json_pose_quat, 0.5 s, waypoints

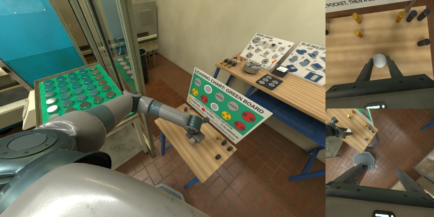R 333 -361 484, 0 0 -100, 0 -100 0, 128. L 519 -12 44, 23 -12 -96, -47 -88 0, 49. Base. Head 25 50. Camera 125 30 763, 58 27 -77, 42 -91 0
{"right": {"position": [0.333, -0.361, 0.484], "rotation": [0.002, -1.000, 0.000, 0.000], "gripper": 0.128}, "left": {"position": [0.519, -0.012, 0.044], "rotation": [0.032, 0.961, -0.241, 0.129], "gripper": 0.049}, "base": [0.000, 0.000, 0.000], "head": [0.437, 0.871]}

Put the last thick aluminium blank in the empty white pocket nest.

{"left": {"position": [0.513, -0.003, 0.109], "gripper": 0.039}}
